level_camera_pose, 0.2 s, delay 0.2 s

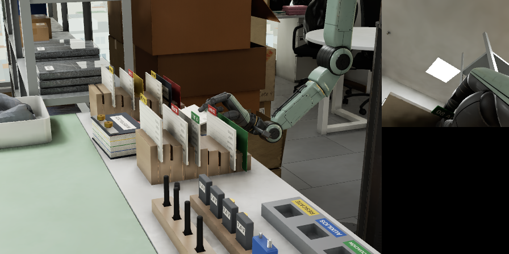R 38 511 1729, -94 13 -32, -20 -96 19, 0, tips 20 49 148, 22 67 150, 8 54 76, -14 52 67. Base. Camera 583, 0 31 95, 100 1 0
R510628682406513468480404519000t500500500i500500500m500500500r500500500 B500500500

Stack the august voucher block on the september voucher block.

R510629682t500498500i500502499
